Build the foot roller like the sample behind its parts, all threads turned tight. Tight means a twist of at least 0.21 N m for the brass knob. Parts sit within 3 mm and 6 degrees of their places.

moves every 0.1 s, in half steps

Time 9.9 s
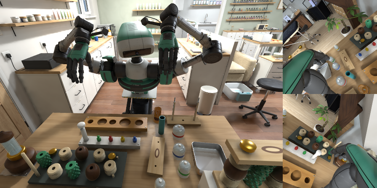C531 R435558397500600501486501401096t515488623i521606624m504606625r487607622l472604602e378550464 L520549393500600501514499599096t515512623i521394624m504394625r487393622l472396602e593546438

hold
R500492502e501502492 L500492502e499502492
R501478504e501504480 L501478506498500500500e493500479
R503462506498500500500e503494475 L501462506e490492473
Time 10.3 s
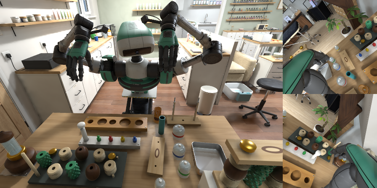C531 R435554398500600500486500401096t515488623i521606624m504606625r487607622l472604602e378551463 L520546393500600500514500599096t515512623i521394624m504394625r487393622l472396602e592546436

R503450506e507484477 L501448506e486480474
R501440506e513476476 L501440504e481474476
R500448502e512478482 L500448502500500500500e484474482
R500460498e509476489 L500458498e489474489
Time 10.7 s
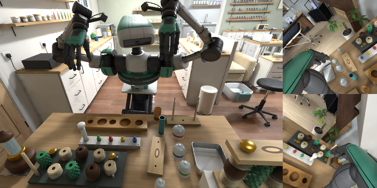C531 R435543399500600499486499401096t515488623i521606624m504606625r487607622l472604602e380546458 L520535394499600499514501599096t515512623i521394624m504394625r487393622l472396602e589541431

R500462498e507474493 L502460498e491472493
R500460498e509472495 L502458498e491470493
R500458498502500500500e511472493 L500458498e487470492
R500460498e513476488 L500460498502500500500e485474490
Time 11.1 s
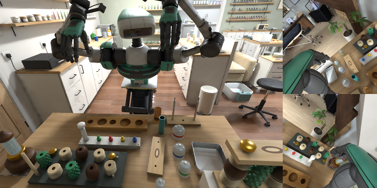C531 R435534398500600500486500401096t515488623i521606624m504606625r487607622l472604602e382541456 L520526394500600500514501599096t515512623i521394624m504394625r487393622l472396602e587535430

R499468496e513482488 L499468496e489476493
R499482494502500500500e511496489 L499482494e496480499
R501496496e506506487 L499494494
Re505512491
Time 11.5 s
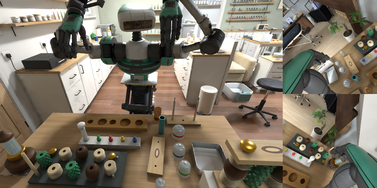C531 R435531398500600501486501401096t515488623i521606624m504606625r487607622l472604602e384539454 L520523393500600500514500599096t515512623i521394624m504394625r487393622l472396602e585531429

hold
hold
hold
B501500503
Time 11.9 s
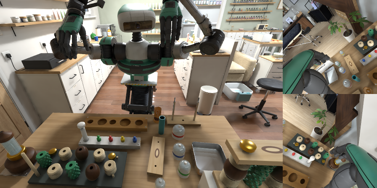C531 R435531397500600501486501401096t515488623i521606624m504606625r487607622l472604602e385540453 L520523392500600500514500599096t515512623i521394624m504394625r487393622l472396602e585531429

B505502514
B511504532
B517507549
R505502491 B520509561
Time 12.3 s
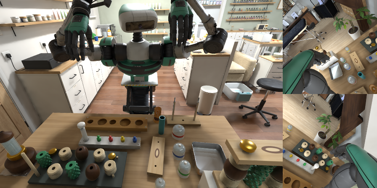C531 R447531387500600500496500400096t515488623i521606624m504606625r487607622l472604602e390540441 L532523391500600500504500600096t515512623i521394624m504394625r487393622l472396602e592531433

B522510566
B522510564
B519508555
L497498504500500500500 B513506541
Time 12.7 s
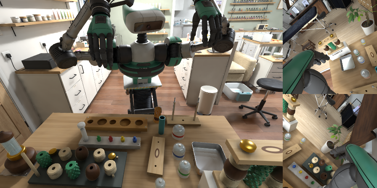C531 R471532372500600501513501401096t515488623i521606624m504606625r487607622l472604602e406540415 L555523390499600500487500599096t515512623i521394624m504394625r487393622l472396602e606531442

B507503523
hold
hold
hold
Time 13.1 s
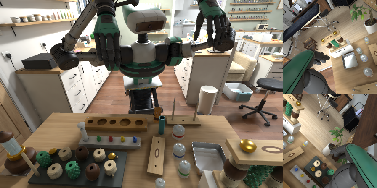C531 R475531370500600501516501401096t515488623i521606624m504606625r487607622l472604602e410540409 L558523391499600500485500599096t515512623i521394624m504394625r487393622l472396602e609531445

hold
hold
hold
hold
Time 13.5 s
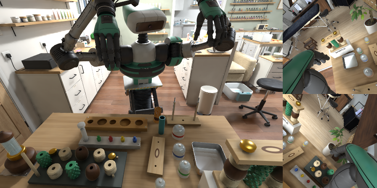C531 R475531370500600501516501401096t515488623i521606624m504606625r487607622l472604602e410540409 L558523391499600500485499599096t515512623i521394624m504394625r487393622l472396602e609531445

hold
hold
Rr500498500
Ri501500500m501500500r500475500l501490505
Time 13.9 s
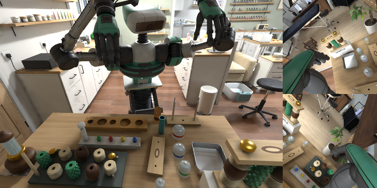C531 R474531370500600501516501401096t515488623i521606624m504606625r487605622l472604602e410540409 L558523391500600500485500599096t515512623i521394624m504394625r487393622l472396602e609531445

Ri502500500m502500500r501445484l504460505
Ri502500500r502441458l507438483
Rr502463446l506449456
Rr501488463l503477457
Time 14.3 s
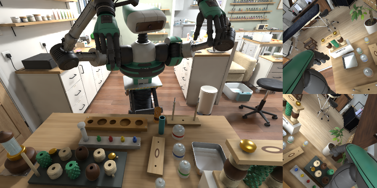C531 R474531370500600501516501401096t515488623i523606624m506606625r489540574l479538576e410540409 L558523391500600500485500599096t515512623i521394624m504394625r487393622l472396602e609531445

Rr501499485l500498474
R500500500r500501497l500500494
R496504499500498500500t500503501i500494501m500497500r500500498l500500496 L504500503
R481520490502494498500t500509501i500488501m500491500r500500499e468506518 L526498513500496500500e518494528
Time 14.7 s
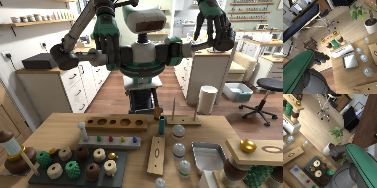C531 R474532370500600501516501401096t515488623i523604625m506606625r490540567l478538562e410540409 L558523391500600500485500599096t515512623i521394624m504394625r487393622l472396602e609531445

R463538483501486496500t500511501i501486501m500488500e440510538 L548498526500494500500e533488556
R444558475503480494500t500511500i501488500m500488500e422528550 L567496538500492500500e543486579
R432572471505476491500t500511500i500489500m500488500e424546554 L578498544500490500500e544492591
R425582465507474491500t500513500i500489500m500488500 L585498546500488500500e540500592
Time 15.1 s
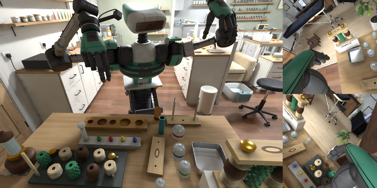C531 R463545365504600504531503405068t515504624i524585626m506589625r490540566l478539560e396545418 L573523399499600500478499598096t515512623i521394624m504394625r487393622l472396602e618529459

R425584463507472489500t500507500i500496500m500489500 L584498544500488500500e532510578
R427584463505472489500t500505500i500496500m500495500 L584500544500488498500e526520563
R427584463505472491500t500504500m500496500 L584502544500488498500
R427584463505472491500t500504500 L584500544500490500500
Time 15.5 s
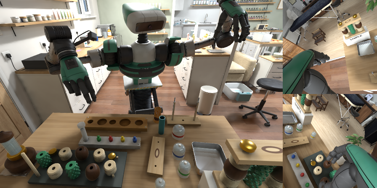C531 R448562358510599510550504413053t515512624i524580626m506580625r490540566l478539560e386554429 L590523407500600500470500595096t515512623i521394624m504394625r487393622l472396602e624533473

R427586465505472491500t500509499i500495499m500494499r500500499l501501499 L586498543500490500500
R425586465505472491500t500501500i500500499m501500500r500501500l501500500 L586500543502488500500
R427586465505472491500i500501500r500500501 L582500544502488500500
R427586465505472491500r500500501 L578500542500490498500
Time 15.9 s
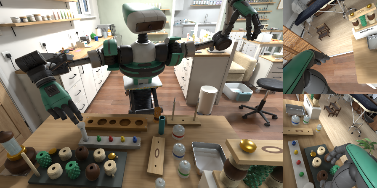C531 R433579351514598516566503425049t515515624i524579625m507579625r490540566l479539560e383559434 L608523416499600500463500593096t515512623i521394624m504394625r487393622l472396602e627539482

R429586465505472493500t500499500m500501500 L574498539500490498500
R429584467505472493500 L565500532500490500500
R433580468507474493500 L554500527500492500500
R442572471505476493500 L539500519
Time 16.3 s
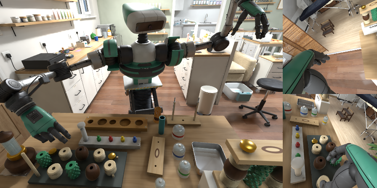C531 R419596344516596523579501439050t515514624i524579625m507580625r490540566l479539560e388564428 L620523422499600500457500590096t515512623i521394624m504394625r487393622l472396602e628543490

R451560476503480496500 L528498515502496498500
R463544483502486498500
R474530487502490498500 L504498503
R485514494 L500500502500500500500
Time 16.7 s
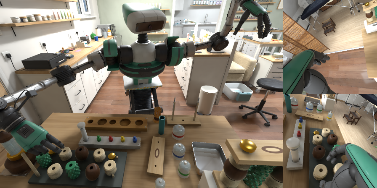C531 R412604341517595526585500447050t515514624i524579625m507580625r490540566l479539560e395567420 L623523423500600500456500590096t515512623i521394624m504394625r487393622l472396602e627543492

hold
hold
hold
R500500500
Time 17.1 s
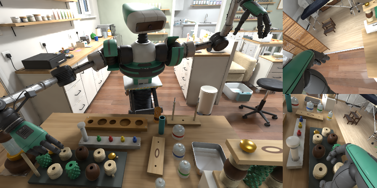C531 R411604341516595526585500447050t515514624i524579625m507580625r490540566l479539560e396567419 L623523424500600500456500590096t515512623i521394624m504394625r487393622l472396602e628543492

R502504502
R513514504
R521524507
R523536507
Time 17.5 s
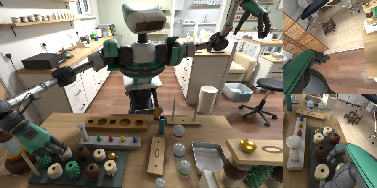C531 R414608342516595526585500447050t515514624i524579625m507580625r490540566l479539560e395568420 L623523424500600500456500590096t515512623i521394624m504394625r487393622l472396602e628543492

R515538506
R506536503
R502532502
R500524502
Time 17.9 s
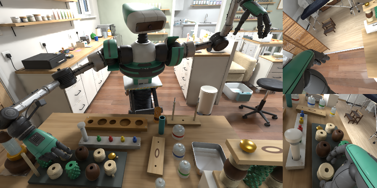C531 R416615342516595526585500447050t515514624i524579625m507580625r490540566l479539560e394571421 L623523423500600500456500590096t515512623i521394624m504394625r487393622l472396602e627543492

R500516500
R500508500
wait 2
Rt500501500m500499500
Rt500505500i500495500m500495500
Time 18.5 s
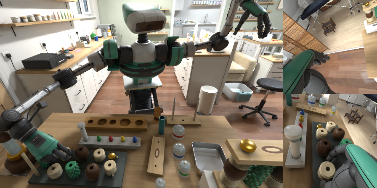C531 R416617342516595526585500447050t515514624i524579625m507579625r490540566l479539560e394572422 L623523424500600500456500590096t515512623i521394624m504394625r487393622l472396602e627543492

hold
Rt500505500i500495500m500495500
Rt500504500i500495500m500495500
Rt500504500i500495500m500495500
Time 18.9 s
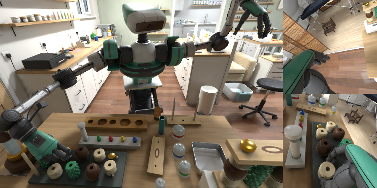C531 R416617342516595526585500447040t515519624i524574625m507574625r490540566l479539560e394572422 L623523423500600500456500590096t515512623i521394624m504394625r487393622l472396602e627543492

Rt500501500i500499500m500499500
Rt501512498i499496499m500496498r500500498l500501498
Rt501522495i499491498m499492497r500500497l500500497
Rt502526493i499488497m499489496r500500497l501500497
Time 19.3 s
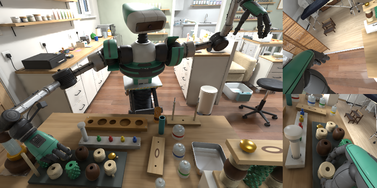C531 R416617342516595526585500447037t515521624i524573625m506572625r490540565l479539558e394572422 L623523424500600500456500590096t515512623i521394624m504394625r487393622l472396602e627543492

Rr500500497l501500497
R500488500t502525493i498486497m500487496r500500497
R500468500r500500497l500500498
R500440500r500500497l500500498
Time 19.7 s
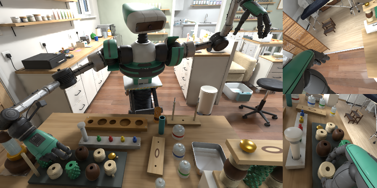C531 R416614342516595526585500447036t515521624i523572625m506572625r490540561l479539555e394571422 L623523423500600500456500590096t515512623i521394624m504394625r487393622l472396602e627543492

R504416499e495468495
R517402504i499486497r500501497l500501498e492464499
R534396512e490468503
R557408521500504500500e484478514
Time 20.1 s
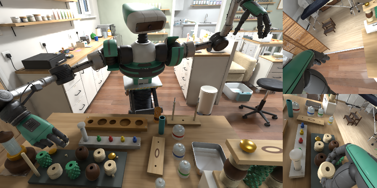C531 R419596343516595526585500447036t515521624i524572625m506572625r490541558l479540553e393565422 L623523423500600500456500590096t515512623i521394624m504394625r487393622l472396602e628543492

R576426528500512500500t502526493r500501499l500501499 L500498500
R593452536500516500500
R604470539500518498500
R608480540500516498500r499501499l500501499
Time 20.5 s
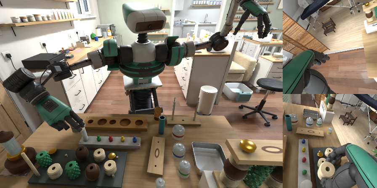C531 R437585350518595524579500439036t515521624i524572625m506572625r490542557l478541552e388563427 L623523423500600500456500590096t515512623i521394624m504394625r487393622l472396602e627542492

R608484540500516498500
R608482540500516498500e496492502
R608482540500516498500
R608482540500514498500
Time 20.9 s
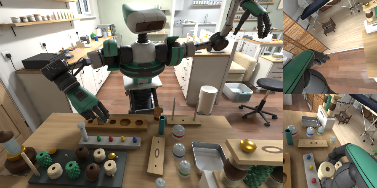C531 R457582357521595522573500431036t515521624i524572625m506572625r490542556l478542551e387563428 L623523423500600500456500590096t515512623i521394624m504394625r487393622l472396602e627543492

R610484542500514498500
R608484542500516500500
R608484542500516500500
R610482540500516498500
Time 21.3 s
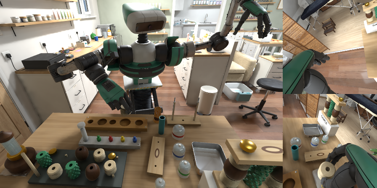C531 R482579366523595520564500423036t515521624i524572625m506572625r490542556l478542551e392563422 L623523423500600500456500590096t515512623i521394624m504394625r487393622l472396602e627543492

R610482540500514498500e550492451
R610484542502514500500e558488448
R608484542500516500500e568486447
R608484542500516498500e576486448
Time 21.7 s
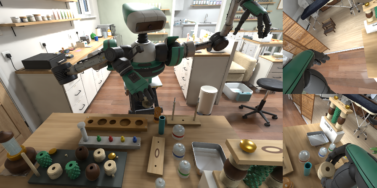C531 R502576373525595518557501418036t515521624i524572625m506572625r490542556l478542551e404561411 L623523423500600500456500590096t515512623i521394624m504394625r487393622l472396602e627543492

R608484542500516498500
R611484544500514500500
R611482544500514500500
R608484542500516500500
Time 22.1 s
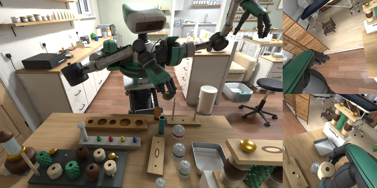C531 R527573383527595515547501412036t515521624i524572625m506572625r490542556l478542551e423557401 L623523423500600500456500590096t515512623i521394624m504394625r487393622l472396602e627543492

R606484543500516498500e606468476
R598486540500516498500e601466487
R585490535500516500500
R568500527500512500500
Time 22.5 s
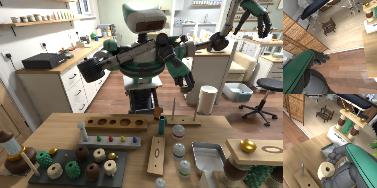C531 R547570390528595512536501407036t515521624i524572625m506572625r490542556l478542551e444551398 L623523423500600500456500590096t515512623i521394624m504394625r487393622l472396602e627542492

R551520522
R530530512
R513532506
R502522502
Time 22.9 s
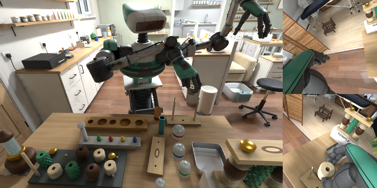C531 R555575393528595511534501406036t515521624i524572625m506572625r490542556l478542551e451552398 L623523423500600500456500590096t515512623i521394624m504394625r487393622l472396602e628542492

hold
hold
hold
R516500500500500498500
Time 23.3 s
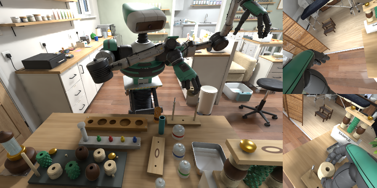C531 R555577393529595511534501406036t515521624i524572625m506572625r490542556l478542551e451553398 L623523423500600500456500590096t515512623i521394624m504394625r487393622l472396602e627542492

R532500498502500498500
R540500499504500498500
R538500499
R532504500502500498500
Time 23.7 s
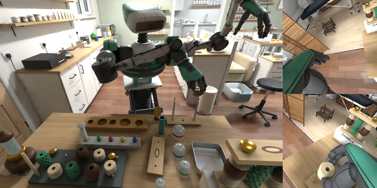C531 R562577392530595513534502406036t515521624i524572625m506572625r490542556l478542551e457553399 L623523423500600500456500590096t515512623i521394624m504394625r487393622l472396602e627542492

R524508499
R512510498
R504512499e500500500
R500514500
